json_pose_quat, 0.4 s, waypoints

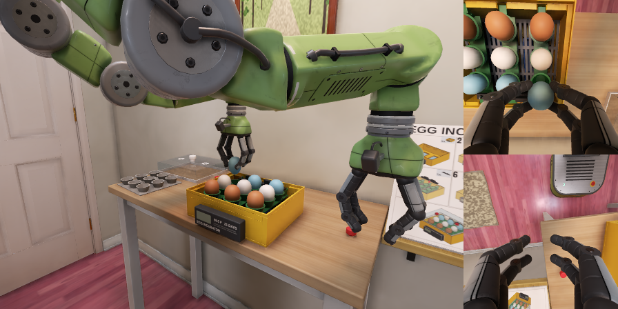R 396 -339 125, 0 0 -100, 0 100 0, 31, tips 18 -24 147, 18 23 147, -18 24 147, -18 -24 147. L 507 77 136, -1 2 -100, -10 100 2, 25, tips 19 21 146, 18 -20 146, -18 -18 145, -18 18 145. Base. Camera -21 -409 320, 71 67 -21, 69 -73 0
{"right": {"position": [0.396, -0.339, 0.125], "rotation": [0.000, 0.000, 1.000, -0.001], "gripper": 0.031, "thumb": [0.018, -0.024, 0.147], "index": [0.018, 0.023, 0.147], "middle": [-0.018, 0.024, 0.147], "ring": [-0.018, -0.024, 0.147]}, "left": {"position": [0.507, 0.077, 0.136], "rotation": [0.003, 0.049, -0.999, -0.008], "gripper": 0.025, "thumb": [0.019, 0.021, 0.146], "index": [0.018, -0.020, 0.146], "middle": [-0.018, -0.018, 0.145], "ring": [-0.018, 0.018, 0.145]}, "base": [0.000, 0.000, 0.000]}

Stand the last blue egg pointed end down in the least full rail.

{"right": {"position": [0.396, -0.338, 0.126], "thumb": [0.018, -0.023, 0.147], "middle": [-0.018, 0.023, 0.147], "ring": [-0.018, -0.023, 0.147]}, "left": {"position": [0.507, 0.076, 0.094], "rotation": [0.000, 0.048, -0.999, -0.004], "gripper": 0.010, "thumb": [0.018, 0.012, 0.143], "index": [0.018, -0.005, 0.141], "middle": [-0.018, -0.007, 0.142], "ring": [-0.018, 0.005, 0.141]}}
